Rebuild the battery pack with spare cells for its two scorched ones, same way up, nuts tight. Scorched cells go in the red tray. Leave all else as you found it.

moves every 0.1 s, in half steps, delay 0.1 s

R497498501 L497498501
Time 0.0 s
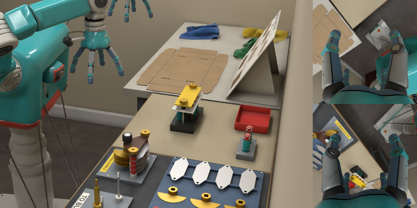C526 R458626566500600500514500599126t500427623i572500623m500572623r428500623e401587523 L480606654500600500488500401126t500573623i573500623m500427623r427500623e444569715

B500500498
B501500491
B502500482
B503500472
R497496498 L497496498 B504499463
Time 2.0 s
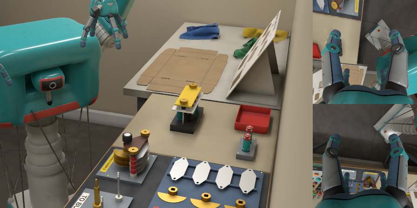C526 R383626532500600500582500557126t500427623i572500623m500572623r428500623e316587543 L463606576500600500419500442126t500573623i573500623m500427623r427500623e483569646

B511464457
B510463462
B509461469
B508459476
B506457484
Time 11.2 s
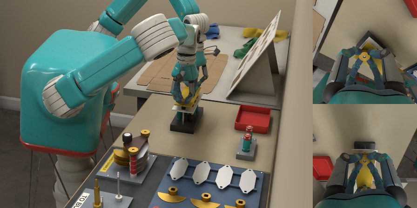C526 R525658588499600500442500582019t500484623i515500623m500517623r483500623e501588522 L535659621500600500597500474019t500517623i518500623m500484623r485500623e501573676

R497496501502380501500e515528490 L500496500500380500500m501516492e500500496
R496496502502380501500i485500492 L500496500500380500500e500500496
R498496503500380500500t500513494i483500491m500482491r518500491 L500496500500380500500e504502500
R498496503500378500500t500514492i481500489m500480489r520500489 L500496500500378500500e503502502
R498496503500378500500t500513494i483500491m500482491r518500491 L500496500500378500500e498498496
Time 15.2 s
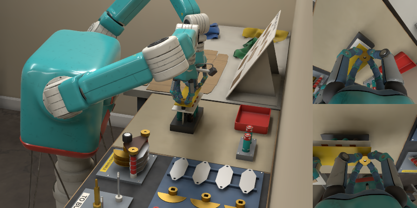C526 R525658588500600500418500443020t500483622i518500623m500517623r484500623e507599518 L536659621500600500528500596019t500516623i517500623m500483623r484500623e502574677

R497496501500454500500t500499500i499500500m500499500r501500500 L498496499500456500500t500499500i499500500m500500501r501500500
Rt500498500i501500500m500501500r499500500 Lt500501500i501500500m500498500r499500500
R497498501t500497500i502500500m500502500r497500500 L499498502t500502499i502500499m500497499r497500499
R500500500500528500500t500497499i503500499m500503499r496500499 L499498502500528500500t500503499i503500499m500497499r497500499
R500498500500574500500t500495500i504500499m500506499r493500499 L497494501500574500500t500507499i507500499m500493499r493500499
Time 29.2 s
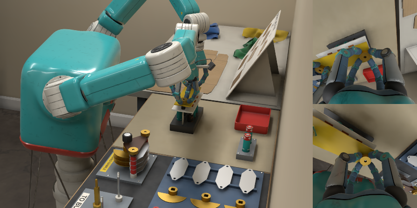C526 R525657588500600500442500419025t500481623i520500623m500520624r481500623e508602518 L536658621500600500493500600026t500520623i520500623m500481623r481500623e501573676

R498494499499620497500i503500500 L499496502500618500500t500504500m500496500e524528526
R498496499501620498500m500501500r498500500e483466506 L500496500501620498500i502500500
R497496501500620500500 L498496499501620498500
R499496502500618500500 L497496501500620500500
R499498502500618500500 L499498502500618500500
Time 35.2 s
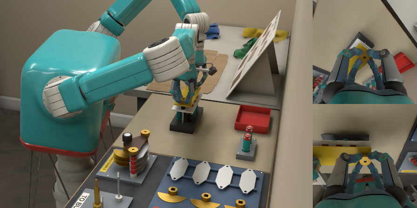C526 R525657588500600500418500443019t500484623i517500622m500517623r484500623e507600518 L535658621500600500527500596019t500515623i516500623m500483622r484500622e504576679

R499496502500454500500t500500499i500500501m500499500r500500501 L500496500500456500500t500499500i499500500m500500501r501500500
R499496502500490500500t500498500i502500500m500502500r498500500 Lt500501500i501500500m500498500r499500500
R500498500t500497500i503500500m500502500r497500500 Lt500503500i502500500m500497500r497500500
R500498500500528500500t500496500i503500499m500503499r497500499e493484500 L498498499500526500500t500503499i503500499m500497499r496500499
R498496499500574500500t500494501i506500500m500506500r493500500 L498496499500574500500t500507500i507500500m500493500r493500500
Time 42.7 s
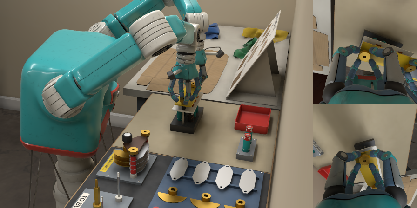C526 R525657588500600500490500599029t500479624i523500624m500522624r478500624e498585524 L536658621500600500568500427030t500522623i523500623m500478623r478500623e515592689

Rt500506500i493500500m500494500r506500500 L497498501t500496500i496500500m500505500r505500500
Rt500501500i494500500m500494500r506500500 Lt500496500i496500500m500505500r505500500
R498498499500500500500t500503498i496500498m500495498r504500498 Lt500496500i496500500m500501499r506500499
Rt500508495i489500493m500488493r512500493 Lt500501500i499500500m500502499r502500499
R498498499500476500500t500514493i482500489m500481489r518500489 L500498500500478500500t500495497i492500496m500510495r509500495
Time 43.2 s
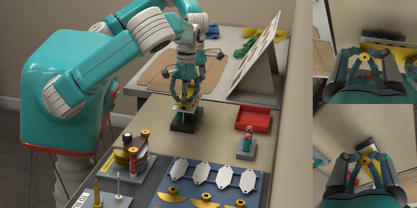C526 R525657588500600500506500600022t500482624i518500624m500517625r482500624e498583524 L536658621500600500559500419022t500517623i519500623m500482624r483500624e516592689

R497498501500432500500t500514493i480500489m500479488r520500489 L500498500500438500500t500490494i485500492m500518491r516500491
R497496501500402500500i481500490m500480489r519500490 L500498500501408498500t500486493i481500490m500521489r521500488
R497496501500392500500i482500490 L500496500501400498500t500488494i483500491e484472488
R497496501500390500500 L497496501500398500500
R497496501500390500500 L498496499500398500500t500490495i486500493m500517491r517500491
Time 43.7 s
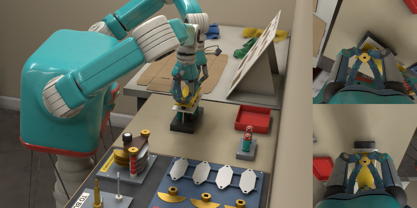C526 R525657588500600500446500584019t500484623i516500623m500516623r484500623e501589522 L536659621500600500594500465019t500516622i517500622m500483623r484500623e514588687

R497496501500390500500 L499494502500398500500t500492497i489500495m500514494r514500493
R498496499500390500500 L499494502500398500500e478472485
R497496501500390500500 L499496502500398500500
R499496502500390500500e512524495 L497496501501398498500t500490495i486500493m500517492r516500492
R499496502502390501500 L497496501501398498500t500489494i484500492m500518490r518500490
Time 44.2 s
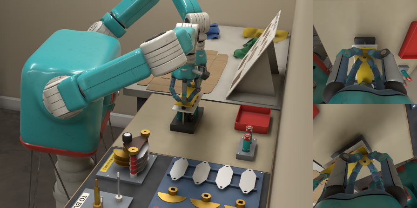C526 R525657588500600500400500499019t500483623i516500623m500516623r484500623e506596519 L536658621500600500583500555019t500516623i517500622m500483623r484500623e509582684

R497496501502390501500 L497496501500398500500t500488493i483500491m500520489r520500489
R497496501500414500500 L500496500500420500500
R497498501500458500500 L500496500500460500500t500488494
L497496501t500490495i485500492m500517491r517500491
R498498499500500500500 Lt500492496i488500494m500514493r514500493
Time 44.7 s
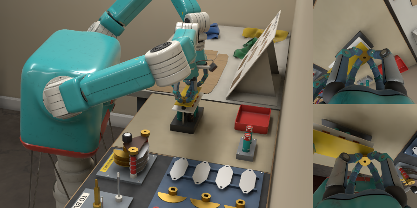C526 R525657588500600500431500428019t500484623i516500623m500516623r484500623e508602518 L536658621500600500524500597019t500516622i517500622m500484623r484500623e504576680

hold
R497490501 L498490499
R499476502 L497480501
R488466497500512500500 L493470508
R469466489500532500500 L485466519
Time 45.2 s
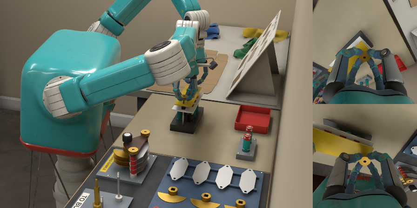C526 R525654588500600500430500428019t500484623i516500623m500516623r484500623e508601518 L536656621500600500524500597019t500516622i517500622m500483623r484500623e504576680

R445476482498560499500e471460479 L468472539500502500500
R424488475498586499500e461452471 L451486562500504500500
R418504474500592500500e461458468 L444506574500506500500
R427520474500582500500 L445526572500506500500
R446542481500562500500 L455552557e494518554
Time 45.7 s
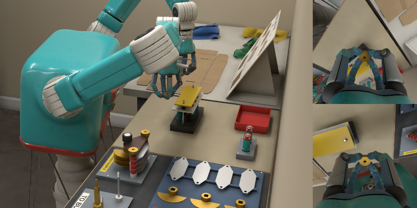C526 R508652582500600500401500485019t500484623i516500623m500516623r484500623e500591512 L525653635500600499527500596019t500516622i517500622m500483623r484500623e496573693

R467564490500540500500 L474578533e522528522
R482584494499522502500 L490594513
R493598496 L498594503
R497590498 L498580499500502500500t500490495i486500493m499516492r516500492
R496568500 L498558499t500489495i484500492m499518491r518500491
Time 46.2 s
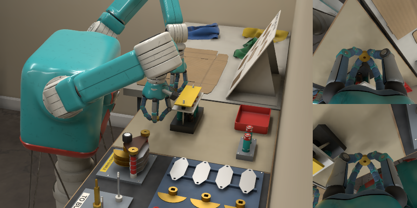C526 R502673580499600500401499511019t500484623i516500623m500516623r484500623e502594512 L520676642500600500528500596019t500516622i517500622m500483623r484500623e501578698

R497548501 L497538501t500491495i486500493m499516492r516500492
R497530501 L497524501t500492496i488500494m499514493r514500493
R498516499 L497514501m499514493
R500504500501500498500 Lm499514493
L500498500m499514493
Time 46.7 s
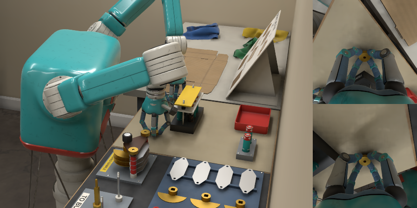C526 R502684580500600500401500511019t500484623i516500623m500516623r484500623e506601514 L520684641500600500529500596019t500516622i517500622m500483623r484500623e506582693

hold
hold
Rt500507497i491500496m500490495r510500496 Lt500496498i494500497m499507497r507500497
R498492499t500501500i499500500m500499500r501500500 L497492501t500501500i499500500m500501500r501500500
R498482499t500498500i501500500m500501500r499500500 L497482501t500502500i501500500m500499500r499500500
R497468501t500497500i502500500m500502500r497500500 L498468499t500503500i503500500m500497500r497500500
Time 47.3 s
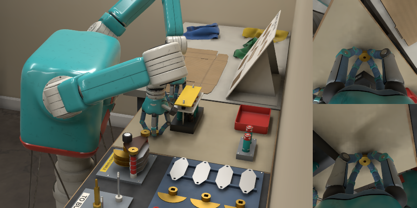C526 R502683580500600500401500511021t500483623i517500623m500517623r483500623e506601514 L520684642500600500529500596021t500517622i518500622m500483623r483500623e506582693

R499444502t500496499i503500499m500503499r497500499 L498446499t500503500i504500500m500496500r497500500
R499420502t500494500i507500500m500508500r493500500e470458487 L497424501t500506500i507500500m500492499r492500499
R499408502m500507500r494500500 L497410501i505500500
R501402498t500499500i502500500m500503500r498500500 L500404500m500496500
R517406491500504500500 L505404496493500500500t500502500i502500500m500498500r497500500
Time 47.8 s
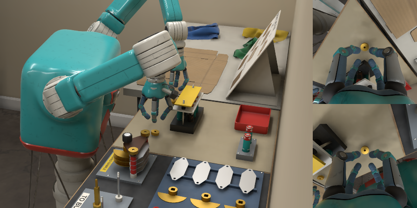C526 R502667580500600500401500511034t500476623i523500623m500524623r477500623e500593511 L520669641500600500529500596034t500523622i524500623m500476623r477500623e499578700

R535418483500508500500t500501500i499500500r501500500 L509406492483500502500i501500500r499500500
R562452473500514500500 L517416487470502504500t500497499i495500498m500506498r506500498
R585484464499520502500 L525426480456504505500t500499500i499500500m500502500r502500500
R597504456499522502500 L533440475449504505500t500497499i495500498m500506498r505500498
R597508456498522499500e509520489 L535448476447504504500t500501501i501500501m500499501r499500501
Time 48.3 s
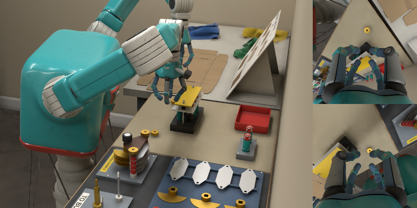C526 R514651575500600500402499521034t500477623i523500623m500524623r477500623e496591505 L524646638498598478530521593032t500523622i523500622m500477622r477500622e492579712

R595508455499522497500e510518494 L531452474445502503500t500497500i495500499m500505499r505500499
R597508456499522497500e514520499 L531452474445502503500t500502501i503500501m500498501r497500501
R597510456500522500500 L533454475445504503500t500501501i502500501m500498501r498500501
R597510456500522500500 L534454473445504503500
R594508457498522499500 L531456474445502503500
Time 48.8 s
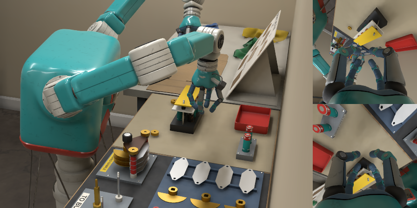C526 R541654563499600500409499541034t500477623i523500623m500524623r477500623e500597504 L533632630494575434531565570032t500523623i523500622m500478623r478500622e493590723

R593506459499522497500 L529454473445502503500
R587506460499520497500 L531454474445502503500
R579506463498518499500 L532454472445502503500
R557504473498514499500 L532456472444500500500e532550500
R534500485499508497500 L529458473446500501500
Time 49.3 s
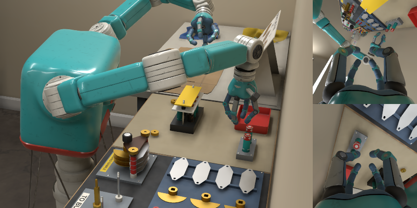C526 R566657552499600500418499557034t500477623i523500623m500524623r477500623e507604510 L542620622491533406530591529034t500524623i524500623m500477623r477500623e500603727

R516498493501504498500 L521464480458500501500
L517474487469500501500
L508484493484500500500
hold
L496496500
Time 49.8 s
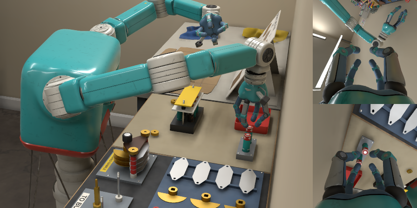C526 R571657550500600500421499561034t500477623i523500623m500524623r477500623e508606513 L549612617491500400530596498034t500524623i524500623m500477623r477500623e507614725

R497496501
hold
hold
R497508501
R497524501
R498540499
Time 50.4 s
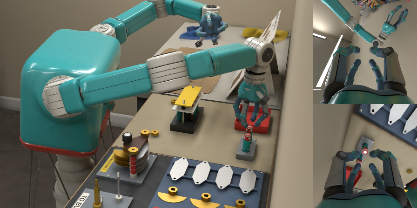C526 R571658550500600500421500561034t500477623i523500623m500524623r477500623e508606513 L548612617491500400530595497034t500524623i524500623m500477623r477500623e507614725

R497546498t500504500i496500500m500496500r504500500
R496542500t500505500i495500500m500495500r505500500
R498530499t500505500m500495500
R500514500t500505500i495500500m500495500r505500500
Rt500505500i495500500m500495500r505500500
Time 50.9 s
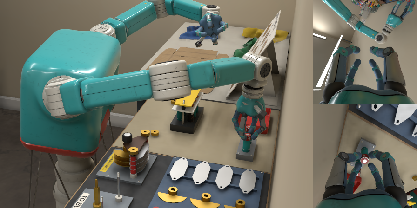C526 R570669550500600500421500561025t500481623i520500623m500520623r481500623e509611511 L548612617491500400530596498034t500524623i524500623m500477623r477500623e507613725

R497496501t500505500i495500500m500495500r505500500
Rt500505500i495500500m500495500r505500500
Rt500502498i496500498m500496498r503500498
Rt500507496i489500494m500489494r511500494
Rt500512492i482500489m500482489r518500489
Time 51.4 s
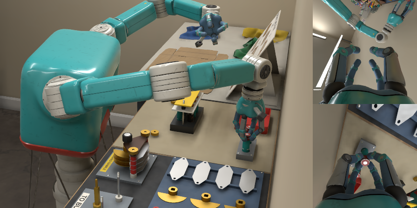C526 R570669550500600500421500561018t500485624i516500624m500516624r484500624e510611511 L548612617491500400530595497034t500524623i524500623m500477623r477500623e507613725

Rt500514493i481500489m500480489r519500489
R498494499t500513493
R500484500
R500470500
R497454501
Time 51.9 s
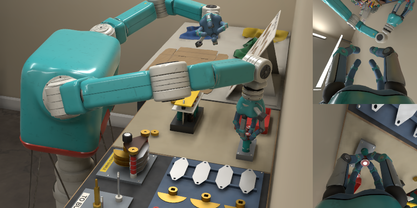C526 R571669550500600500421500561015t500486623i515500623m500515623r486500622e509611511 L549612617491500400530596498034t500524623i524500623m500477623r477500623e507613725

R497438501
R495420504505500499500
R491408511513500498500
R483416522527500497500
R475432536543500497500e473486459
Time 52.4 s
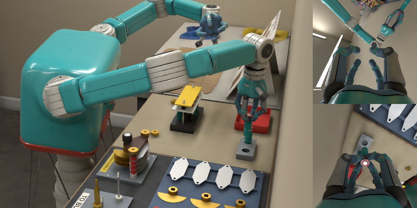C526 R570651551501600505421498561015t500486623i515500623m500515623r486500622e507604512 L548612617491500400530596497034t500524623i524500623m500477623r477500623e507613725

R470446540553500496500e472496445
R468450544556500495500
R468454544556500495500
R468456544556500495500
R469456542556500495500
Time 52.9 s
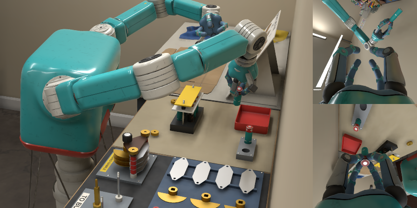C526 R562636563504587549420474554015t500486623i514500623m500515623r486500622e500604498 L548612617491500400530595497034t500524623i524500623m500477623r477500623e507613725

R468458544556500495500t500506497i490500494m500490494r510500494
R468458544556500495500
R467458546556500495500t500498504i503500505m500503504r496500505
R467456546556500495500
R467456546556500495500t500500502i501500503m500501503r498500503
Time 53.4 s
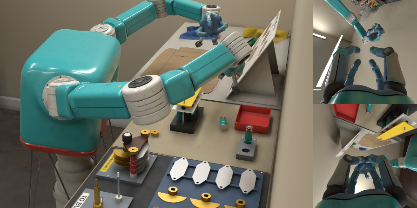C526 R554624575507551586418454535002t500492621i507500620m500508620r493500620e495613486 L548612617491500400530596498034t500524623i524500623m500477623r477500623e507614725

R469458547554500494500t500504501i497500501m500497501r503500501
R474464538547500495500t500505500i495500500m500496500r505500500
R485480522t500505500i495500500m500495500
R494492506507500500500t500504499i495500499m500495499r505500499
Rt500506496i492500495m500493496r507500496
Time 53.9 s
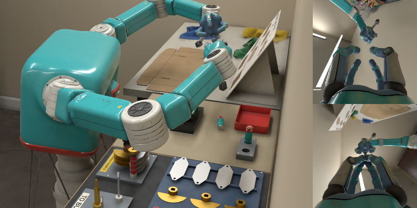C526 R547615585509513599416447514002t500493625i508500625m500508624r492500624e495626482 L549612617491500400530596498034t500524623i524500623m500477623r477500623e507614725

Rt500507496i491500495m500492496r508500496
R499500502497500501500t500506497i492500496m500493496r507500496 L497498501502500497500t500505500i505500500m500495500r495500500
R501508503492500502500t500497500i501500499m500502499r498500499 L498502508509500484500t500513500i513500500m500486500r486500500
R501518505484500504500t500484500i516500500m500516500r484500500 L495504516517502471500t500521500i521500500m500479500r479500500
R504530509474502508500t500478500i524500499m500524500r476500500 L496508523525504457500t500525500i526500500m500474500r474500500
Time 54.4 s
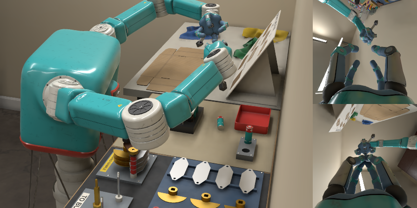C526 R548616586508516598417446516003t500492624i508500624m500508623r491500624e495625482 L548612618491505401537593502049t500532624i530500623m500469623r469500623e506613725

R507538511467502509500t500479499i523500499m500523500r478500500 L494512527528508447500t500527500i528500500m500472500r472500500
R509540512467502509500t500486499 L496514528530512444500t500522500i524500500m500476500r476500500
R509542512467502509500 L496512528532514445500t500514499m500484499
R507542511464504510500i503500500 L496512528533518447500
R506540513464504510500m500501500 L495512529533522447500
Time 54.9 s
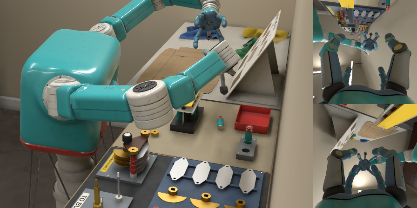C526 R550628589508544589422447533051t500468623i532500623m500532623r468500623e497616487 L548617626491537407577562517115t500565624i564500624m500436624r436500624e502606726

R506540513465504508500r499500500 L496512528533526450500
R509542512465504508500 L494514527533528450500
R509542512465506508500 L494514527532532452500
R508540514465506508500 L494512527532534456500
R506540513465506508500 L494512527533538459500e501476482
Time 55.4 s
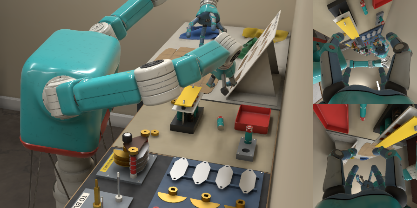C526 R553641592507571570428455553052t500467623i532500623m500533623r467500623e502606498 L547622634493567426599516505118t500566623i565500623m500434623r435500624e501601724

R507542511466506506500 L494514527535540460500e501478482
R508542514466506506500 L494514527534542464500
R508542514466506506500 L496514528535544467500
R508542514466506506500 L497514526534546469500
R508540514465508505500 L495514525534548473500
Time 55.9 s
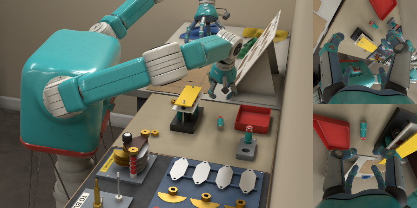C526 R556653595504590544434469569052t500467623i532500623m500533623r467500623e506601514 L546627642496588454593487467118t500566623i565500623m500434623r435500624e502597720

R508540514465508505500 L492514526536550477500
R508540514467506504500 L494514527537552480500
R506534510473506503500 L495514525537552484500
R505524507480504502500 L495514525535550488500e509490480
R501510505490502501500 L495512520530542492500e506490482
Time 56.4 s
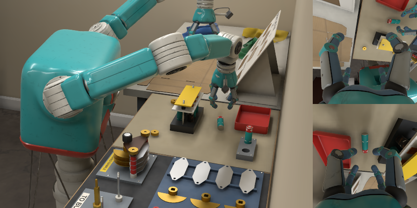C526 R558664597502599517440488579052t500467623i532500623m500533623r467500623e510601533 L545632649499599487564491424118t500566623i565500623m500434623r435500624e505594715

L495508516521532496500e505494487
L496504507512518500500
hold
hold
R498500499
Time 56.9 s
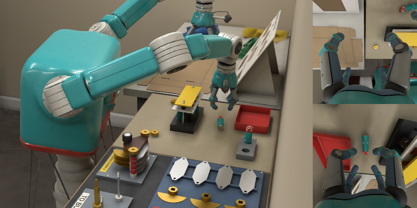C526 R558665598502599514440490579052t500467623i532500623m500533623r467500623e511602536 L545634653500600500547501412118t500566623i565500623m500434623r435500624e506593712

R498510496
R495524493498498499500
R495542488498496499500
R495554485
R495554488500498500500
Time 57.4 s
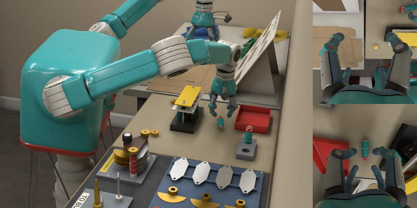C526 R558673596502599513439491578052t500467623i532500623m500533623r467500623e511604535 L545634652500600500548500412118t500566623i565500623m500434623r435500624e506593712

R496546495t500505500i496500500m500495500r505500500
R497534501
R497524501t500505500i496500500m500495500r506500500
Rt500505500i496500500m500495500r506500500
Rt500505500i496500500m500495500r506500500
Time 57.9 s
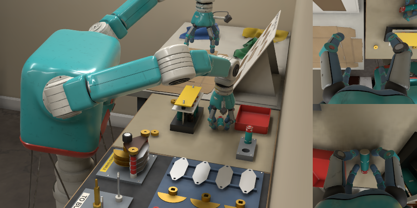C526 R557683595502599513438490578042t500472623i529500623m500528623r472500623e513609533 L545634652499600500548500412118t500566623i565500623m500434623r435500624e506593712

R497498501t500505500i496500500m500495500r506500500
Rt500505500i496500500m500495500r506500500
Rt500505500i496500500m500495500r506500500
Rt500505500i496500501m500499500r501500500
R500498500t500503499i497500499m500495498r505500498
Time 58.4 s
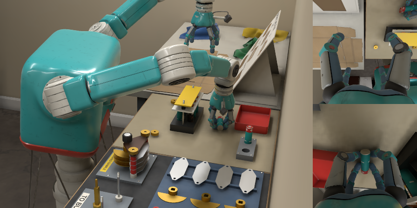C526 R557683595502599513438491578031t500479624i524500624m500523624r479500624e513609533 L545634652500600500548500412118t500566623i565500623m500434623r435500624e506593712

Rt500507496i489500495m500487494r513500494
Rt500512493i482500491m500480490r520500490
Rt500513493i481500491m500479490r521500489
R497494501
R497482501
R498466499
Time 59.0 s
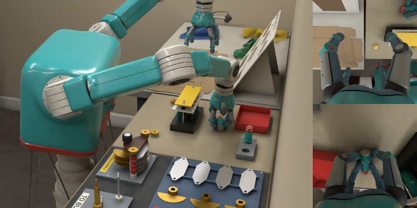C526 R557683595502599513438490578026t500481622i522500622m500521622r481500623e513609533 L545634652499600500548500412118t500566623i565500623m500434623r435500624e506593712

R500438500
R500414500
R499404502501498498500
R497412501504494498500
R497434501507482495500
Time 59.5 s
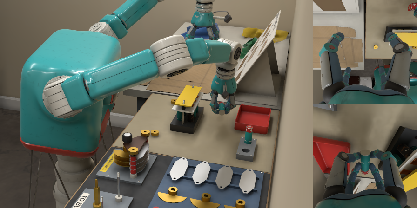C526 R557667595502599514438491578026t500481622i522500622m500521622r481500623e510602533 L545634652500600500548500412118t500566623i565500623m500434623r435500624e506593712

R497458501511472493500
R498472503513466489500
R498478503513466489500e496498475
R497482501512466486500
R496486502512466486500
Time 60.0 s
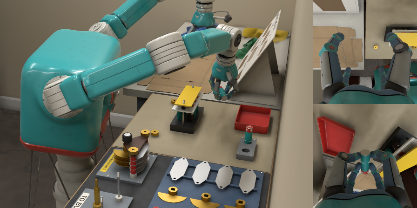C526 R557655596505597524420489559026t500481622i522500622m500521622r481500623e509599527 L545634652499600500548500412118t500566623i565500623m500434623r435500624e506593712

R496488502512466486500
R496488502513466485500
R497488501513466482500
R497488501513464482500
R496488502513460477500
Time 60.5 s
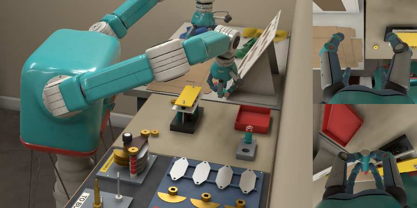C526 R557653596509592538405497530026t500481622i522500622m500521622r481500623e508601519 L545634652499600500548500412118t500566623i565500623m500434623r435500624e506593712

R496488502516456472500
R495488504515454470500
R496490502516456468500
R496490502516456465500
R496490502515458462500
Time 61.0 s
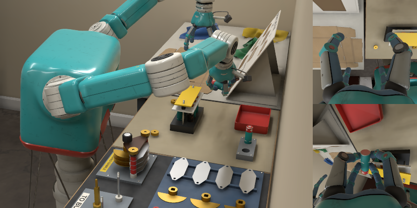C526 R557650597513583554403521491026t500481622i522500622m500521622r481500623e508607510 L545634653500600500548500412118t500566623i565500623m500434623r435500624e506593712

R495490504513460461500t500511495i482501492r519501490
R495492504513460461500i482501492r519501490
R495492504514460460500i482501491r519501490
R498494503513462457500i482501492r519501490
R498494503513466454500i482501492r519501490
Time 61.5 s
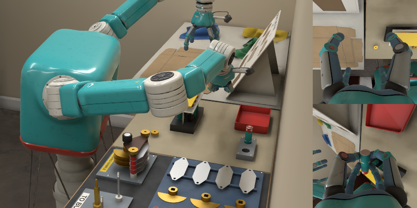C526 R556648599517569570426556463026t500481622i521500622m500521622r481500623e507616501 L545634652500600500548500412118t500566623i565500623m500434623r435500624e506593712

R495492504513468454500i482501492r519501490
R495492504512468451500i482502491r519501490
R495494504510470450500i482502491r519502490
R496496502510472450500i482502491r519502490
R495494504511474449500i482502492r520502490
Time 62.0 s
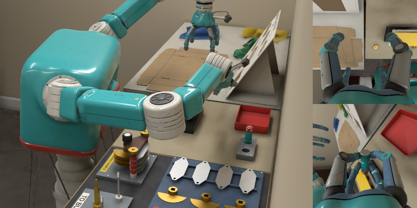C526 R556647600521552582470584454026t500481622i521500622m500521622r481500623e506628495 L545634652499600500548500412118t500566623i565500623m500434623r435500624e506593712

R497496505510476446500i482502492r520502490
R497496505509478448500i482502492r520502490
R495496504509482448500i482502491r519502490e493546492
R495494504510482446500i482502491r519502490
R495494504510484443500i482502491m499481491r519502490
